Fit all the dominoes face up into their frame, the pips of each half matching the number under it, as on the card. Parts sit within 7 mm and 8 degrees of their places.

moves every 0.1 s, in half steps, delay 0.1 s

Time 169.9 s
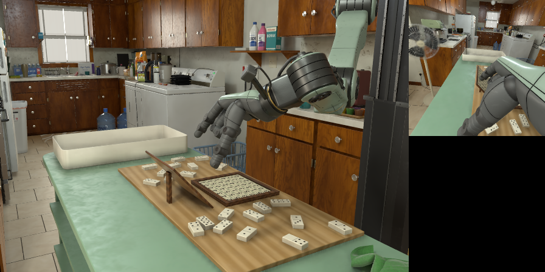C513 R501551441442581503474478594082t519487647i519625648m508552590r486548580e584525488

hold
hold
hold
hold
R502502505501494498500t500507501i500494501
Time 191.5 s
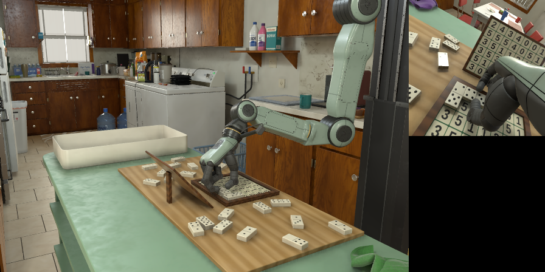C513 R513607516512598484412503452010t522535629i524575631m508554576r486552567e612569562

R500498500t500501500i500499500
R502494501t500499500i500501500
R502488501
R500484500t500499500i500502500
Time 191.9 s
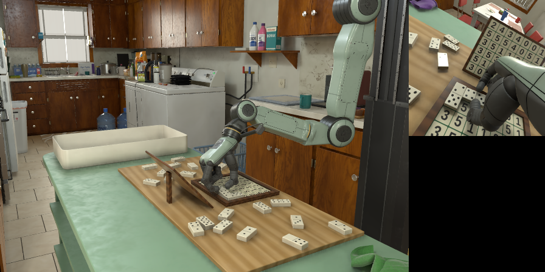C513 R513606516512598484412503452011t523535629i524575631m508554576r486552567e612569561

Rt500496500i499505500m500499505r500498505
Rt500497500m500498509r500497508
R500500500m500498509r500498509
Rm500500507r500499507
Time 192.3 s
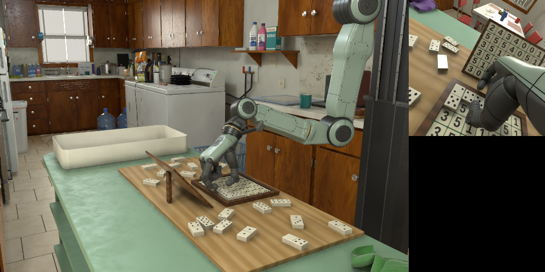C513 R512604516512598484412503452016t523531629i523580631m508552583r486549573e612569561

R501498498m500500505
R505490491500498500500r500500503
R511484478m500500502
R519484462502496501500
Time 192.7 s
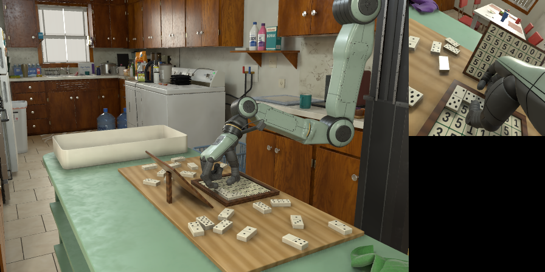C513 R513603514512598484413503451016t522531629i523581631m508552589r486548579e611569561

R530486445502494501500
R538488429500494500500
R543490416499492502500
R546492410499492502500
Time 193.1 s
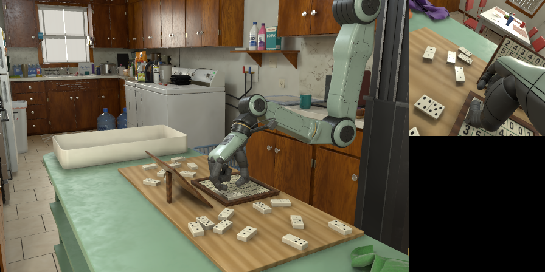C513 R520600501512598486415503448016t522531629i523581631m508552589r486549580e613569560

R548494409500492500500
R548498409500490500500
R548500409499490502500
R549502407499492502500
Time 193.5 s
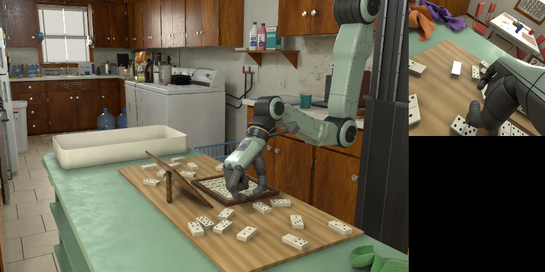C513 R531599480512599488419502442016t522531629i523581631m508552589r486549580e613569558

R548504409499492502500
R543506416499492502500
R540506423500492500500
R534508434500492500500
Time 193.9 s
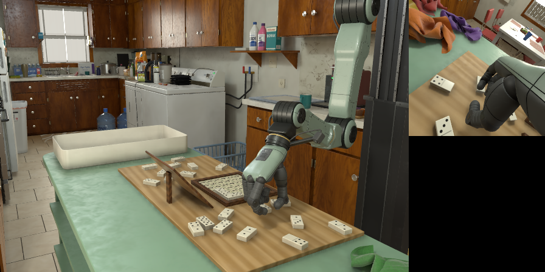C513 R541600461511599489422501437016t522531629i523581631m508552589r486549580e611568552

R527510448
R520508460497496501500
R515508473
R508504486
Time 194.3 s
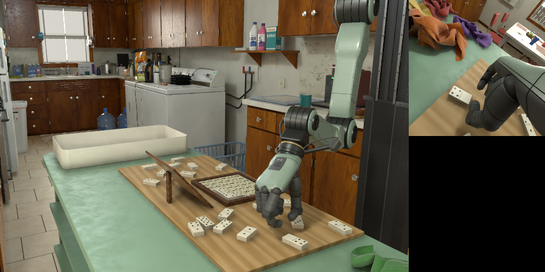C513 R547602450510599490425501434016t522531629i523581631m508552589r486549580e609568547

hold
hold
hold
R511516489501498498500
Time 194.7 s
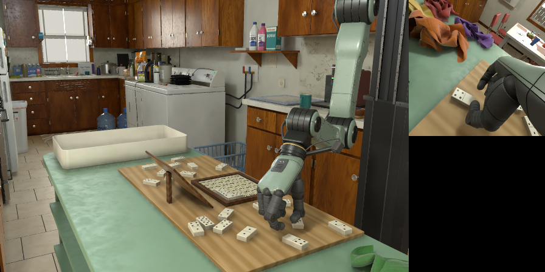C513 R548602449510599489425501434016t522531629i523581631m508552589r486549580e609567547

R521532478
R518534481
R511524489
R506512496
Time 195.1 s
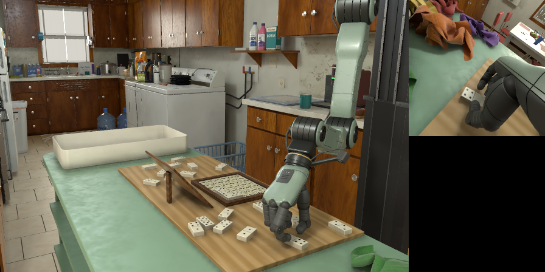C513 R551608445511599490425502433016t522531629i523581631m508552589r486549580e610567546

R502504501
hold
Rt500502500i500498500
Rt500505500i501495500
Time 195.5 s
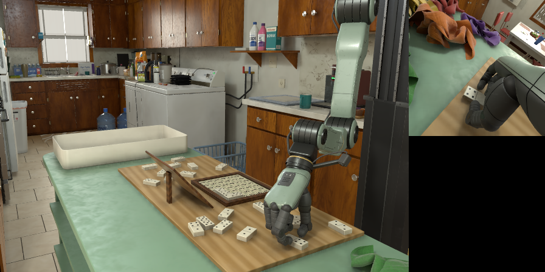C513 R551609445511599490425502433016t522531629i523581631m508552589r486549580e610567546

hold
Rt500504500i501495500
Ri500495500
Rt500498499i500499499
Rt500500498i500497498m500500498r500500498
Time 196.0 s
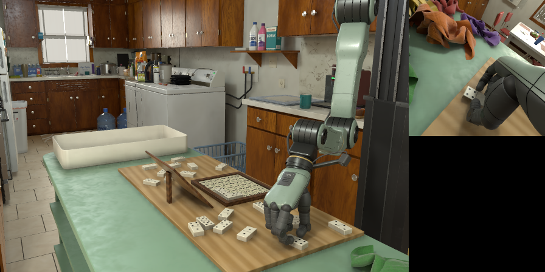C513 R551609445511599489425501433009t522535629i524576631m508552589r486549580e610567546

Rt500503498i500496498m500500496r500500496
R500498500i500497499
R497484501t500504499i501495499m500500496r500500496
R497468503t500504498m500500496r500500497
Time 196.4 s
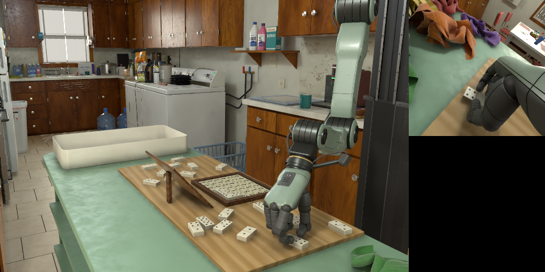C513 R551609445511599490425502433010t522535629i524575631m508552586r486549576e610567546

R491456518i501494498m500500496r500500497
R482452536500502500500t500505498m500500496r500501497
R469462559500504500500
R456476580500506500500t500504498m500500496r500501497
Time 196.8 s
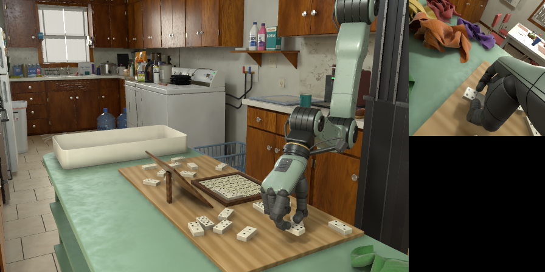C513 R549601449511599489425501434009t522535629i524575631m508552581r486549572e610568547

R450486590500508500500
R449490592502508501500m500501497r500501497
R451494593503506499500
R449496592501506498500
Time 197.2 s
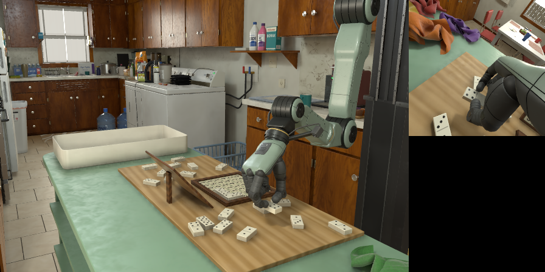C513 R539596468510599488421501438009t522535629i524575631m508553577r486550569e612569554

R449498594502508501500
R449498594502508501500
R449502594502508501500
R449504594502508501500
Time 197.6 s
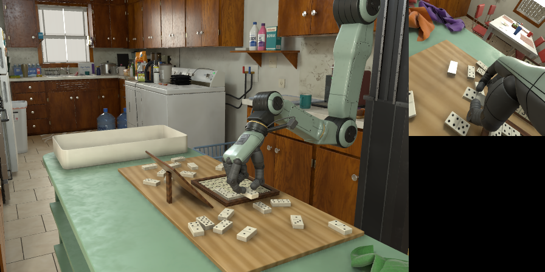C513 R527596489510599488418501442010t522535629i524575631m508553576r486551568e613569559

R449506592502506501500
R449508592502506501500
R453510587502506501500
R457510578502506501500
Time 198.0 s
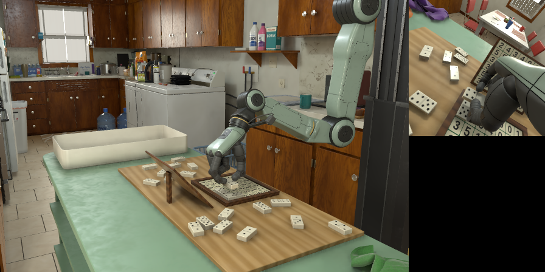C513 R516597510509599487416501446010t522535629i524575631m508553576r486551568e611569561

R464512565502506501500
R471514553502506501500
R479518537
R486516525
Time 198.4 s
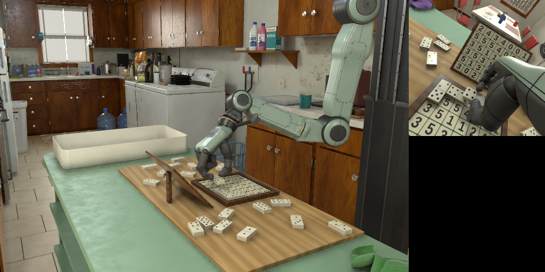C513 R508600525509599487413501450010t522535629i524575631m508553576r486551568e608569562

R493510512
R499502504500502500500
hold
hold
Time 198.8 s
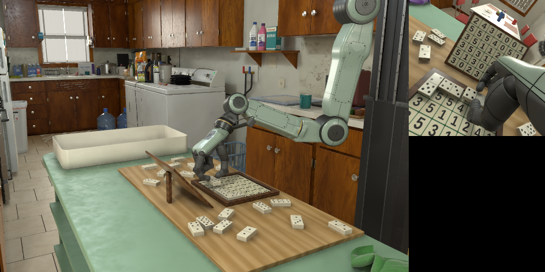C513 R506602529509599487413501451010t522535629i524575631m508553576r486551568e607569562

R500500500496500499500
R500502500493498497500
R500510500494498498500
R500516500
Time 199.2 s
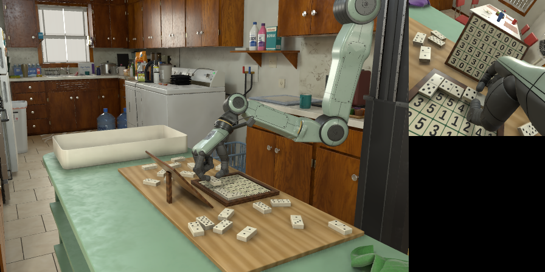C513 R506602528510598484413501451010t522535629i524575631m508553576r486551568e607569563

R501514496
R502510494
R500510494
R497512497
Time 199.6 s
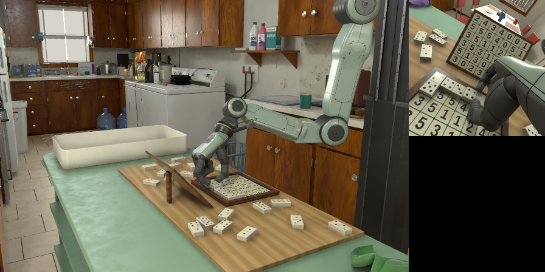C513 R506605528510598484413501450010t522535629i524575631m508553576r486551568e608569563

R498508499
Rt500503499i501495498m500501499r500501499
R500498500t500501499i500498499m500500499r500501500
R500494500t500499500i500501500m500499500r500499500
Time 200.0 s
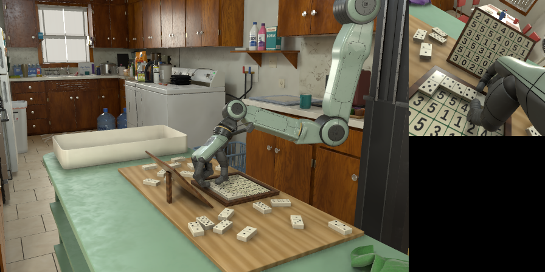C513 R506607527510598484413501450010t522535629i524575631m508554576r486551568e608569562

R500488500m500499501r500499501
R500484500t500498500i500502500
Rt500497500i499505500m500500505r500499504
R500496500t500496500i499505499m500500507r500499506
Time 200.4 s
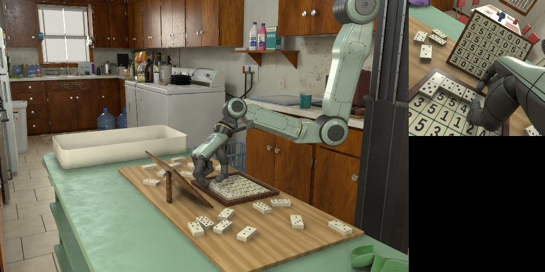C513 R506605527510598484413501450011t522534629i524576631m508553576r486550568e607569562

Rt500498500m500500507r500498508
Rm500500507r500499507
Rt500501500m500500506
R493492506499504497500r500500503
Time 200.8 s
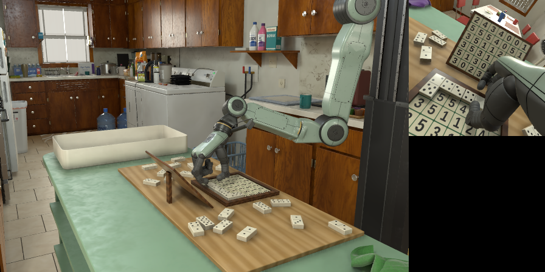C513 R506604527510598484413501450017t522531629i523581631m508553585r486548577e607569562

R486484514501508498500m500500502
R476484527502514501500m500500501
R467488541502520501500
R456490552500524500500
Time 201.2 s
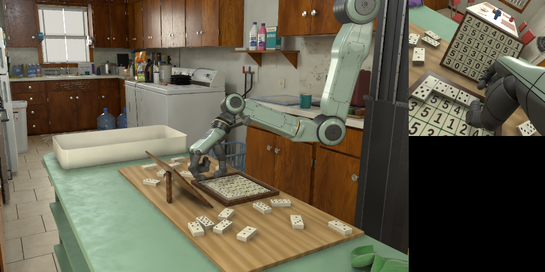C513 R503602531510598483410501456016t522531629i523581631m508552589r486548579e605568563

R450492558502528501500
R445494564502532501500
R443496568502534501500
R443498568504534501500
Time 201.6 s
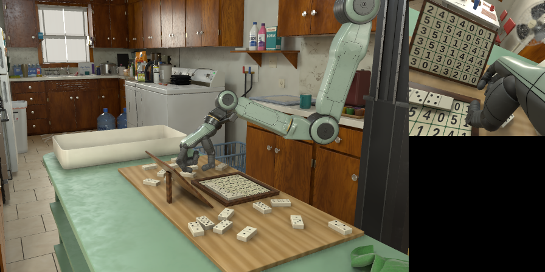C513 R492600543506598482403502476016t522531629i523581631m508552589r486548580e599567564

R442500566504532501500
R442502566504532501500
R442504566504534500500
R447506559504532501500
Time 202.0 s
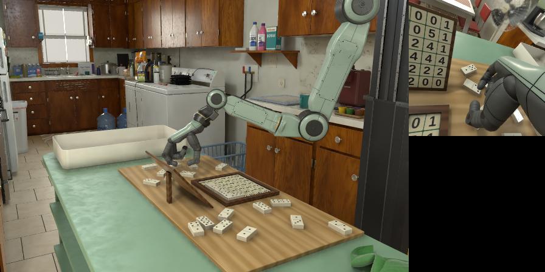C513 R479600558502598483400502501016t522531629i523581631m508552589r486548580e591565566

R454508553504526501500
R463508546502522501500
R468506537502520501500
R476508527502514501500
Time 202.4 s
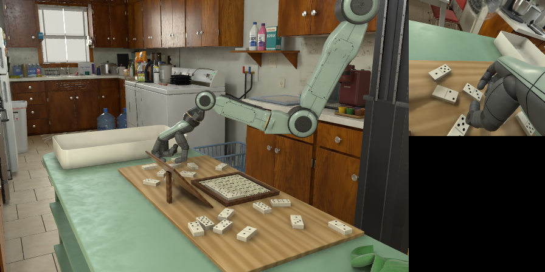C513 R468601571499599484403502522016t522531629i523581631m508552589r486548580e583562568

R482508519502510501500
R492506510502506501500
hold
hold
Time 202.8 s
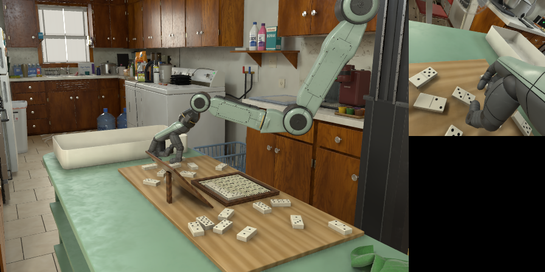C513 R464603575497599485405502530016t522531629i523581631m508552589r486548580e580561569

R496514483502500501500
R490526470
R491528473
R495524485
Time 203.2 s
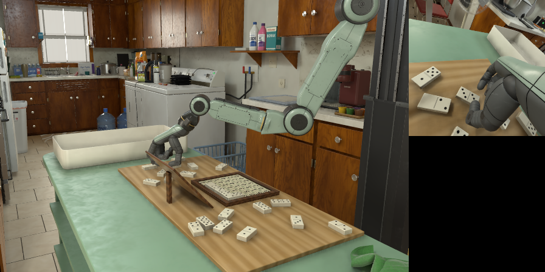C513 R463606572497599485405502530016t522531629i523581631m508552589r486548580e580561568

R500514496
hold
hold
Rt500502500i500498500
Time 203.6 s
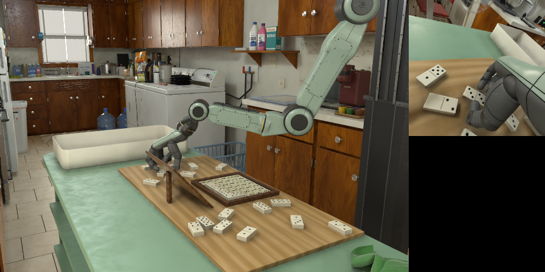C513 R462609570497599486405501530016t522531629i523581631m508552589r486548580e580561567

Rt500505500i501495500
hold
Ri501495500
Ri500495500
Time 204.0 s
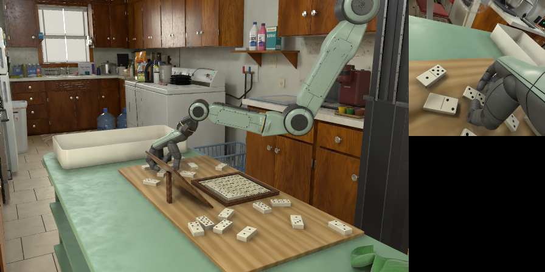C513 R462609570497599486405501530010t522535629i524577631m508552589r486548580e580561567

Rt500497499i500499499
Rt500500498i500498498m500500499r500500499
Rt501503498i501497498m500500496r500500496
R500496500t501505499i501496499
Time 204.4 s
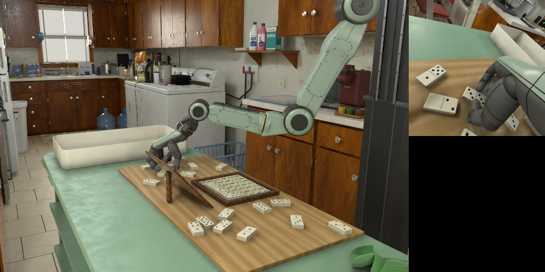C513 R462609570497599486405501530010t522534628i524575630m508553589r486548579e580561567

R500484500t500504499m500500496r500500496
R501470496i501495498m500500496r500500497
R513460488500504500500t500504498m500500496r500500497
R528454479500510500500i500495498m500500496r500501497
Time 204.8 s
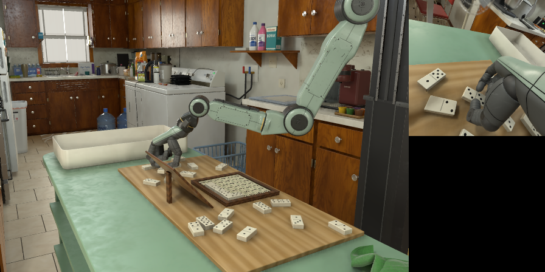C513 R463605570497599486405501531010t522535629i524575631m508553583r486548574e580561567

R549462463500516500500
R567474449500520500500m500500496r500501497
R579484441500522500500
R581490439501524498500m500501497r500501497
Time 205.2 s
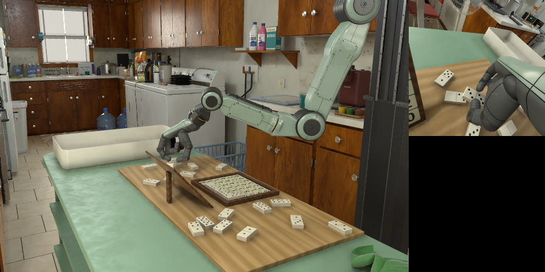C513 R474597561494599486410500543010t523535629i524575631m508553579r486550570e588564563

R582496438501524498500
R582498438499524497500
R582500438499524497500m500501499r500501499
R583502436501524498500
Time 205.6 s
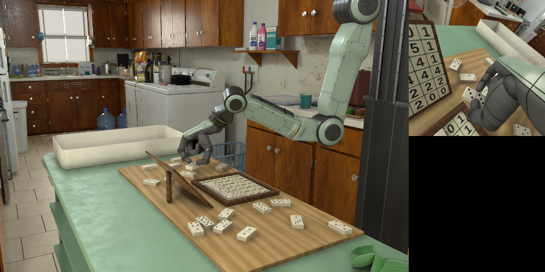C513 R493596547491599488419500559010t523535629i524575631m508554576r486550568e602568559

R583504436501526498500
R582506438499526497500
R582508438499524497500
R580508437499524497500
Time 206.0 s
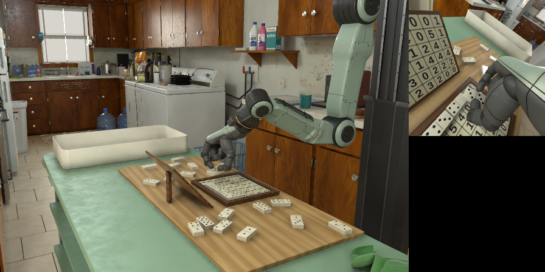C513 R511596533489599490433500574011t523535629i524575631m508554576r486551568e611569558

R574510441499522497500
R567512449499520497500
R557514458499516497500
R546516464499512497500
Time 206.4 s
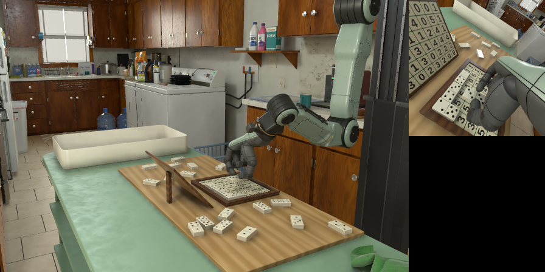C513 R526598521487599491446500584011t523535629i524575631m508554576r486551568e615569558

R534518474499510497500
R522518483501508498500
R512512492
R503504497
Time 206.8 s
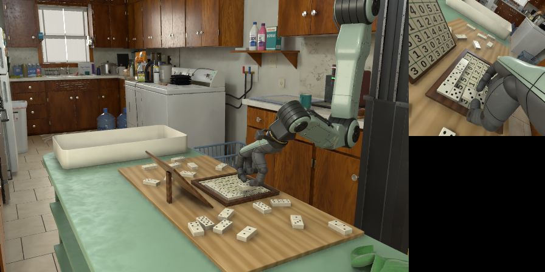C513 R533602516487599493452500588011t523535629i524575631m508554576r486551568e615569557

hold
hold
R501502503495496502500
R501504503492494505500
R503510503
